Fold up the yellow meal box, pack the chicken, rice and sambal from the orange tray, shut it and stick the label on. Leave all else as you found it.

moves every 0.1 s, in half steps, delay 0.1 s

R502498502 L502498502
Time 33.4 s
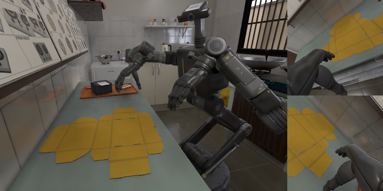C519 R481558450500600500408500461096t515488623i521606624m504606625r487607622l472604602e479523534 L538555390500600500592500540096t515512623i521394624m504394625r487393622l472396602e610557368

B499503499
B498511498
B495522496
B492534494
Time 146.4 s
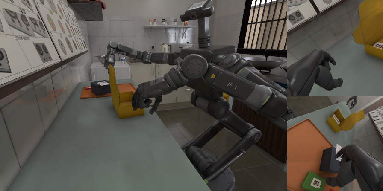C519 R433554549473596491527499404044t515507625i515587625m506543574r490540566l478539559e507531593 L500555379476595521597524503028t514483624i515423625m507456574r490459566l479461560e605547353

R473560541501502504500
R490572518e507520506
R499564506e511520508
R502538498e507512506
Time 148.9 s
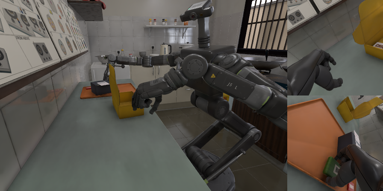C519 R429580555470595492525500403037t515509624i515577625m506544574r490540566l479539559e508539594 L500555379476595521597524503028t514483624i515423625m507456574r490459566l479461560e605547353

R527436506t501512499i501487498m500500497r500500497
R522456504m500500497r500500497l500500498
Rm500500497l500500498
Rm500500497r500500497l500500498
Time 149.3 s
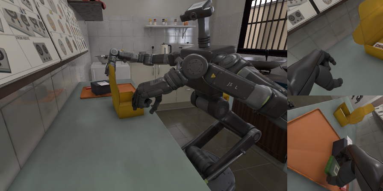C519 R433569556470595492525500403034t516511624i515576625m506544570r490540562l479540556e511536597 L500555379476595521597524503028t514483624i515423625m507456574r490459566l479461560e605547353

Rm500500497l500501498
R506492499t500513499i501486498m500500497r500501497l500501498
R524476505t500515499i502484498m500500497l500501498
R545460511t500516498i502484497r500501498l500501498e532480531
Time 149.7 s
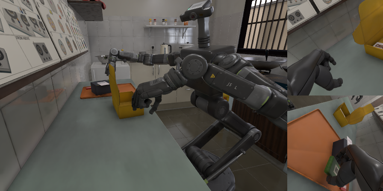C519 R433569556470595492525500403034t516511624i515576625m506544566r490540559l479541553e511536598 L500555379476595521597524503028t514483624i515423625m507456574r490459566l479461560e605547353

R564444515m500501498
R573438513500498498500r499501499
R575442495
R570450467
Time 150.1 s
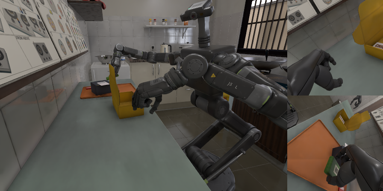C519 R445559559470595493525500403034t515511624i516575625m506544563r490541557l478542551e520532605 L500555379476595521597524503028t514483624i515423625m507456574r490459566l479461560e605547353

R558468434r500501499
R547482410498498498500
R537494397
R534498395
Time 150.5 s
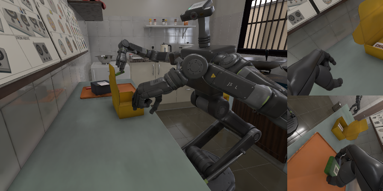C519 R457552547471595493526500403034t515511624i516575625m506545563r490542556l478542551e524530608 L500555379476595521597524503028t514483624i515423625m507456574r490459566l479461560e605547353

R534498395500498500500e464502474
R534496397e459500469
R534494397498498500500e456502464
R534496397e454506458
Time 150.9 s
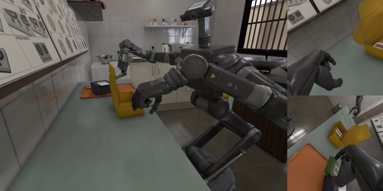C519 R463552525471596493527501404034t515511624i516575625m506545563r490542556l478542551e517531603 L500555379476595521597524503028t514483624i515423625m507456574r490459566l479461560e605547353

R534498397498498500500e451504451
R535498397e448504444
R534500397500498500500e447502440
R532500396
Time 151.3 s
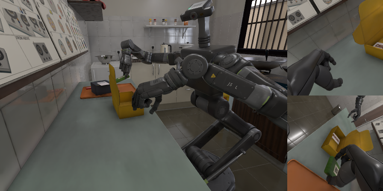C519 R470552503472596492528500404034t515511624i516575625m506545563r490542556l478542551e506532593 L500555379476595521597524503028t514483624i515423625m507456574r490459566l479461560e605547353

R530500396
R530500396498498500500
R530502396498498498500
R527504397
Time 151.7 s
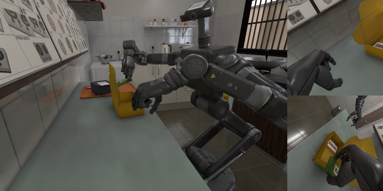C519 R476553481473596492529500404034t515511624i516575625m506545563r490542556l478542551e496532578 L500555379476595521597524503028t514483624i515423625m507456574r490459566l479461560e605547353

R522502411t501517498i501485497e471490423
R520502431
R512498462
R506498489
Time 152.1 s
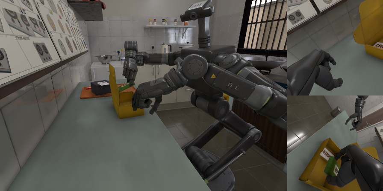C519 R480554462474596492529500404034t515511624i515575625m506545563r490542556l478542551e489531561 L500555379476595521597524503028t514483624i515423625m507456574r490459566l479461560e605547353

hold
hold
hold
hold
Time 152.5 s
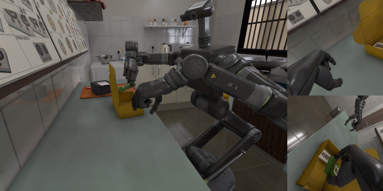C519 R481554461474596492529500404034t516511624i515575625m506545563r490542556l478542551e489531560 L500555379476595521597524503028t514483624i515423625m507456574r490459566l479461560e605547353

hold
R501498504
hold
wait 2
R494524499500500502500t501516499i501487498
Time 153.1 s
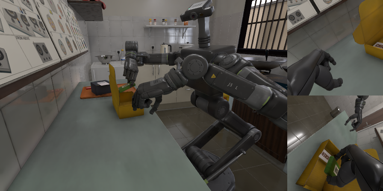C519 R481554461474596492529500404034t516511624i515575625m506545563r490542556l478542551e489531560 L500555379476595521597524503028t514483624i515423625m507456574r490459566l479461560e605547353

R488554498499502504500
R486572497499504504500t501514499i501488498
R486570497499504506500
R492564498
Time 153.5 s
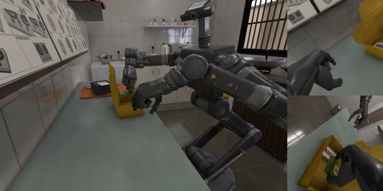C519 R478565460471595492528500404034t516511624i515576625m506545563r490542556l478542551e489536561 L500556379476595521597524503028t514483624i515423625m507456574r490459566l479461560e605547353

R496560501
R500546502t500513499
R504534503
R507526504
